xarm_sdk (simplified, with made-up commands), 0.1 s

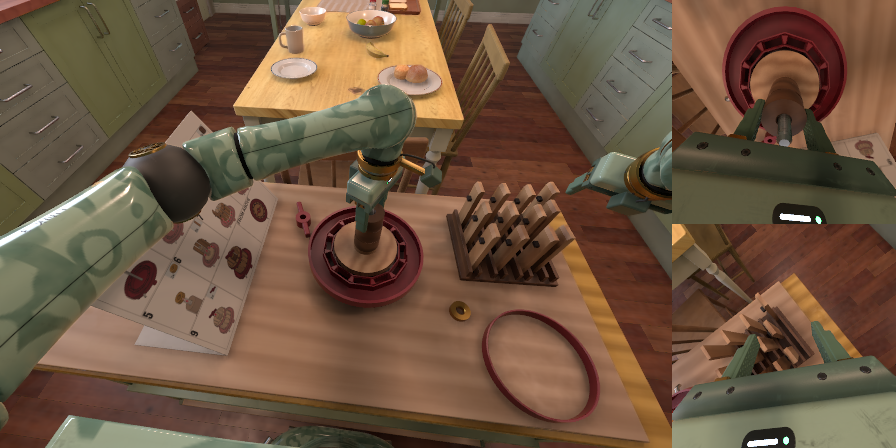R 564 -421 234, 53 -23 -82, -42 -91 -1, 73. L 517 -16 180, 1 0 -100, -87 49 0, 52. Base. Head 7 52. Camera 160 9 598, 62 7 -78, 12 -99 0
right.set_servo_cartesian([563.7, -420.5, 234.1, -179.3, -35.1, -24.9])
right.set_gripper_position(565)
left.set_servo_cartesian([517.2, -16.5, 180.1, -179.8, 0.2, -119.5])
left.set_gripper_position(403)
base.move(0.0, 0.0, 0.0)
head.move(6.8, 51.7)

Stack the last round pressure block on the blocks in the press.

right.set_servo_cartesian([564.1, -420.4, 234.1, -179.3, -35.1, -24.9])
left.set_servo_cartesian([517.7, -16.7, 178.7, -179.7, 0.3, -119.5])
left.set_gripper_position(512)
base.move(0.1, 0.0, 0.0)
